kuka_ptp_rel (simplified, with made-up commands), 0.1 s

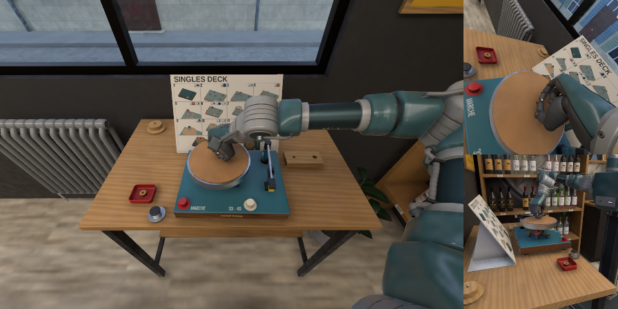R joints 109 56 -110 123 -114 50 -127, 511 -89 945, 5 6 -100, 90 44 7, 0, tips 18 38 107, 19 54 109, 6 45 62, -10 43 55, -22 42 50. Torso joints 622. Base. Camera 132 -25 1345, 68 -18 -71, -26 -97 0

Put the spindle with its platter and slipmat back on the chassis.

PTP_REL {A1 -0.18, A2 -0.02, A3 -0.05, A4 0.00, A5 -0.26, A6 -0.08, A7 0.13}
